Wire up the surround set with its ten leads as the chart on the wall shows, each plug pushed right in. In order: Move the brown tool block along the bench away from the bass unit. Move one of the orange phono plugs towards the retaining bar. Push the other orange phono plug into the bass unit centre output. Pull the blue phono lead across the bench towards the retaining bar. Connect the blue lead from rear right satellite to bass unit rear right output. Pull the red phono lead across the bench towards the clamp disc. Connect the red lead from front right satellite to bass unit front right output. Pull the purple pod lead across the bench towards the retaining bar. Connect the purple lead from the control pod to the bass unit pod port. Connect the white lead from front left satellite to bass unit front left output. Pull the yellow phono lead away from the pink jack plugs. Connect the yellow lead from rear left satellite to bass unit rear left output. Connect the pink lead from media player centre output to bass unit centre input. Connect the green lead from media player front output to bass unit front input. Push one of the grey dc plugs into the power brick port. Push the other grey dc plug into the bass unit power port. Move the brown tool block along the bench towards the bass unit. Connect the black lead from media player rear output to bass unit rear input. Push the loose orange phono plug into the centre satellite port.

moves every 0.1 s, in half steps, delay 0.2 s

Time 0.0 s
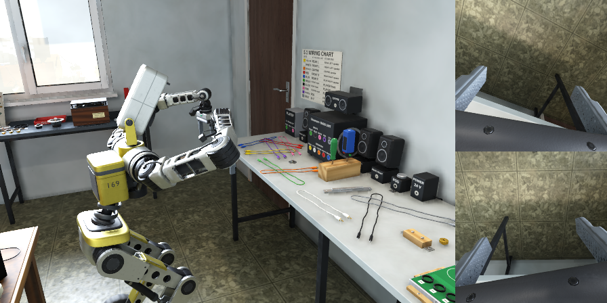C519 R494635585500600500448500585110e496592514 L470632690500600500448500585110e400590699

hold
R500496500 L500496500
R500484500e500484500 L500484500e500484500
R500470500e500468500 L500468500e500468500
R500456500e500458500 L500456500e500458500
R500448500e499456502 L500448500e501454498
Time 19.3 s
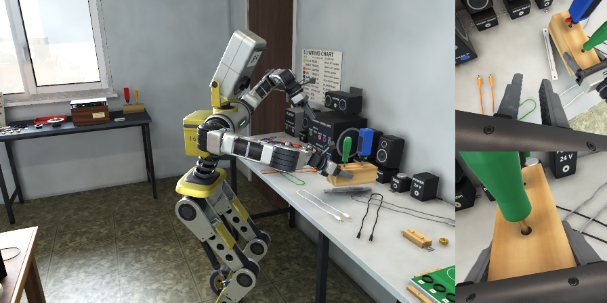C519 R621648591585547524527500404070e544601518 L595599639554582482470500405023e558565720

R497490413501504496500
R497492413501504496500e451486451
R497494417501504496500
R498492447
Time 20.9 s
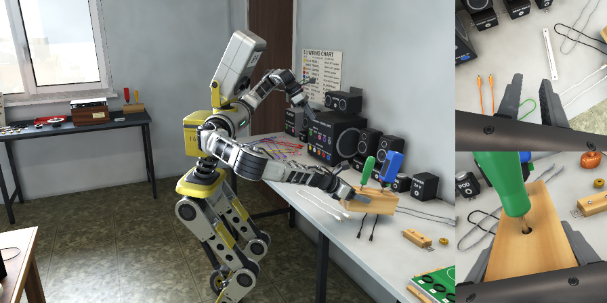C519 R619648537587546517519500402070e516595493 L595599639554582482470500405023e558565720

R498496411502506494500
R500496412
R500496412501504496500
R500492412499504494500
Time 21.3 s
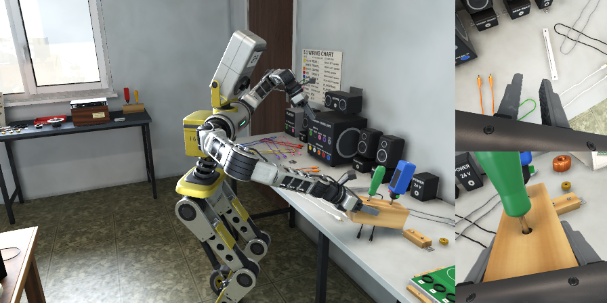C519 R619649518588545514515501401070e509594490 L595599639554582482470500405023e558565720

R500494412499506494500
R499498414501506496500
R498508423501504496500
R498520436501504496500
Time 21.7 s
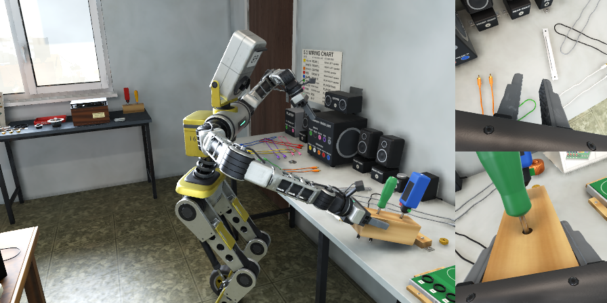C519 R619650498588546511513500401070e506592489 L595599639554582482470500405023e558565720

R497544459
R498564479
R496568492
R501554503
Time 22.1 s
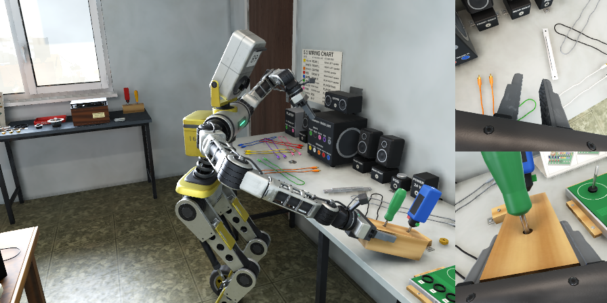C519 R619654487591540511512500401070e504600488 L595599640555582482470500405023e558565720

R503538507
R504538508498500513530
R503532509e525482505
Re519478504
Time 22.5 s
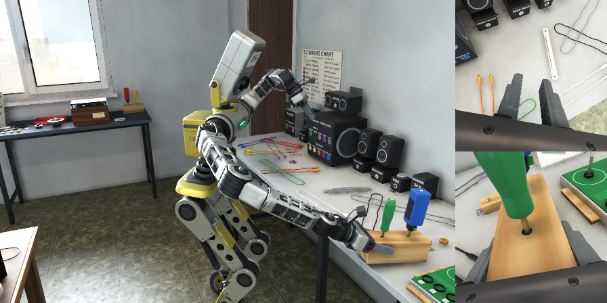C519 R618662485591541510511500401070e504608490 L595599639555582482470500405023e558565720

R501502506499500504500
R496500502
R472498498
R447492495
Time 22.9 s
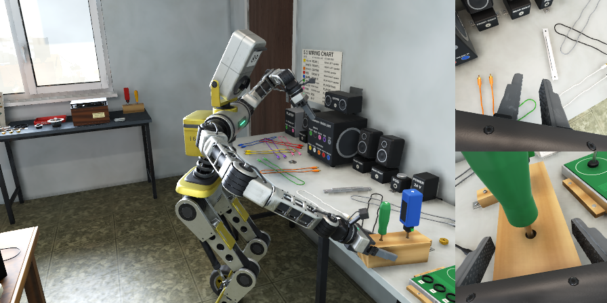C519 R619665486589545510511500401100e507606490 L595599639555582482470500405023e558565720

R434480493
R434468493
R447446492
R462430495
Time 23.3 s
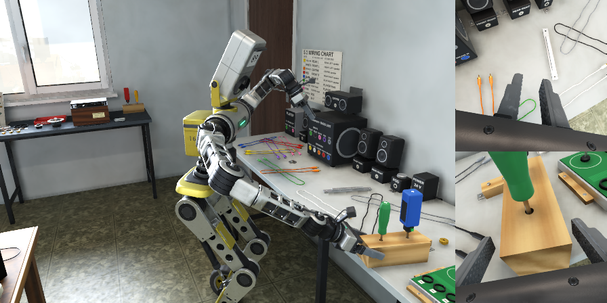C519 R607662485589546509510500401100e498603487 L595599639554582482470500405023e558565720

R477446498
R490478500
hold
hold
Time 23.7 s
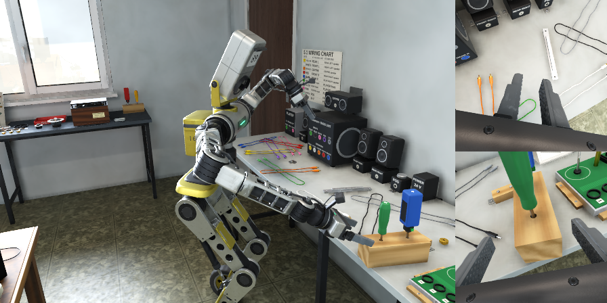C519 R600651484589546509510500401100e487593485 L595599639555582482470500405023e558565720

hold
hold
R493524461498502513482 L512508496
R486546422498504528463e538476505 L525516493500498500500
R484550404498506530500 L528520491
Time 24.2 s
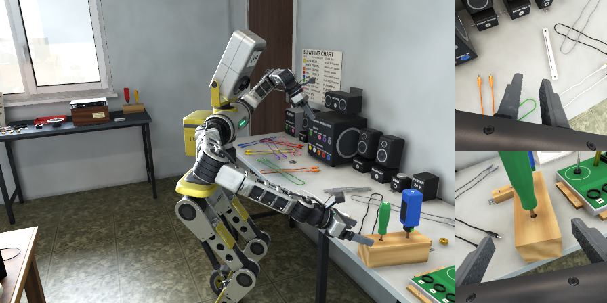C519 R599651484588547510511500401100e487592485 L595599639555582482470500405023e558565720

R480554406497506532475 L527518492500498500500
R479552410497506532500e552512509 L527518492500498500500
R479552415497508532483e549530510 L527520492500496500500
R467554431498512535500e542524510 L527520492
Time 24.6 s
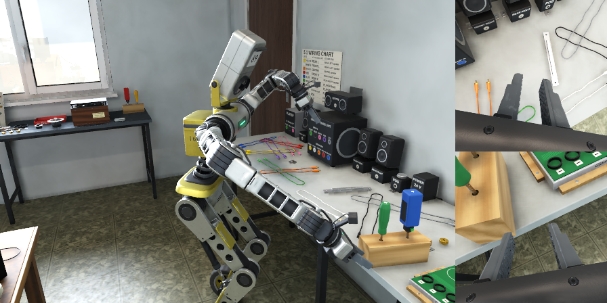C519 R595663463575566505507500400045e497589486 L601604637555582483471500404023e561565718

R461546458499514533495e529510508 L527518492500498500500
R451530505499518529500e496476499 L527518492
R444516549500520524500e464450492 L526518491500498500500
R451498571500518517500e449456489 L523516494
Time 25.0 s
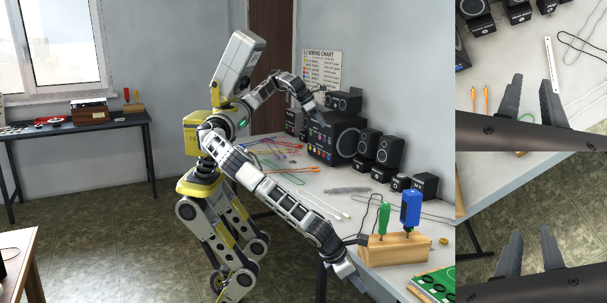C519 R588674452556583499498500400023e506593489 L607608636555582484473500404023e564565715

R463488574500514510500e444474490 L522514493500498500500
R471478577501512506500e442484492 L523516494500498500500
R476464583502512501500e440496492 L525516493
R480452588500512500500e441508493 L527518492498498499500
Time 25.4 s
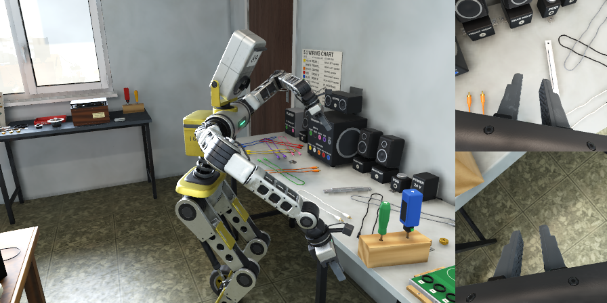C519 R578673467546588493486500401023e496585487 L613612634555582485474500403023e566566713

R487442586499508497500e447518495 L527518492501496498500
R493436583501506496500e462516498 L527518492
R495436581501506496500e474514499 L526518491500498500500
R498432584499506494500e488510499 L527520492
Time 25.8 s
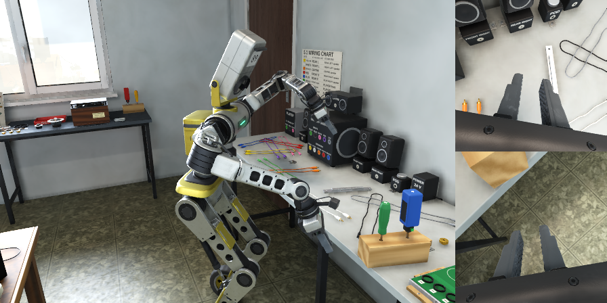C519 R574661486547588490479500402023e483586485 L619616632556582487476500403023e569566710

R496434583499506494500 L527518492498498499500
R496434583499504494500 L525518493500496500500
R499432582499504494500 L525516493
R496434583499504494500 L522514493
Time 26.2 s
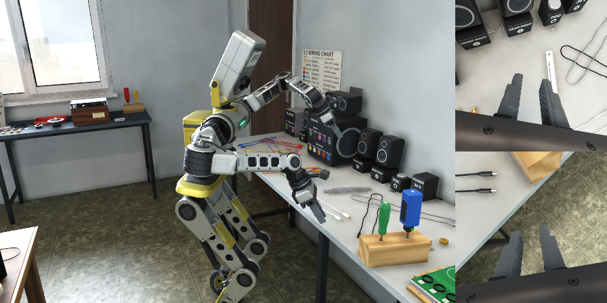C519 R574647504550586487475500403023e479588485 L625620630556582487478500402023e572567706

R496434583499504494500 L518512495
R497438578499504497500 L515512496498498499500
R499446568499504497500e545456512 L518512495
R499462548499502497500e531464512 L515508496500498500500
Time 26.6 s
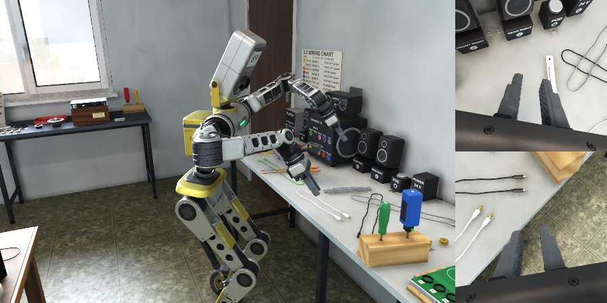C519 R573632522554583484472500404023e486582486 L629623629556582488479500402023e575568703

R500482522 L507504497
hold
hold
hold
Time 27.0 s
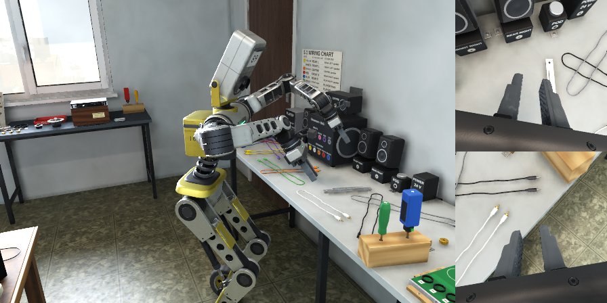C519 R573625530554582483470500405023e493575488 L632624628556582489480500402023e576569702

B497500504
B485500516
B469499532
L494496505 B456498545
R498498503 B450498552
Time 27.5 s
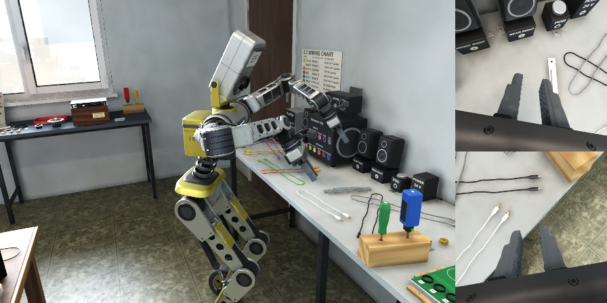C519 R573625532554582484472500404023e493575489 L629625631556582490482500402023e572569704

L499500502 B450498552
B458498544
B472499530
R502502497 L505502496 B489500513
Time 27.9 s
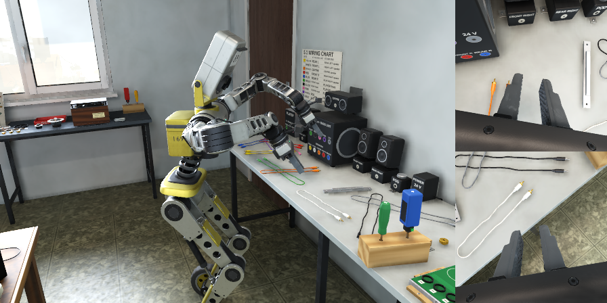C519 R564625551556582492487500401023e492575496 L605624658557582498497500400023e538569721

R502502497
hold
L499500497
hold
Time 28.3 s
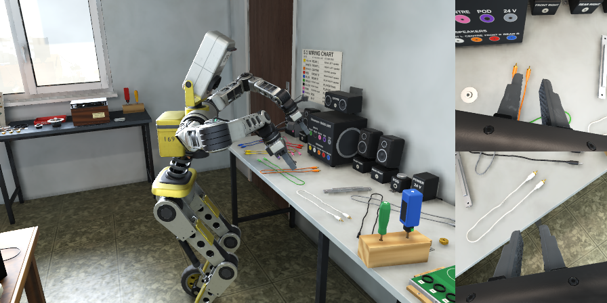C519 R560625557557582495492500400023e491575498 L595624666557582501502500400023e525569725

L500500500
hold
hold
L499534497
L498570496
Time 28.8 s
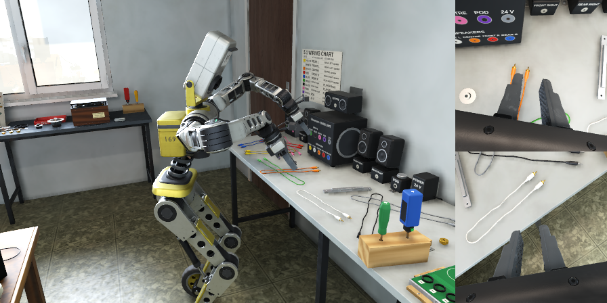C519 R560625557557582495492500400023e491575498 L596624666557582501502500400023e526569725

L498586496
L498582496
L498580496e518530491
L498578496e518526488
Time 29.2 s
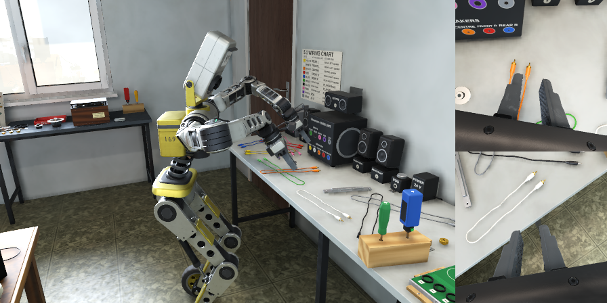C519 R560625557557582495492500400023e491575498 L596636665557582501502500400023e528574724

L498566496
L499552497
L500530500
L500510500
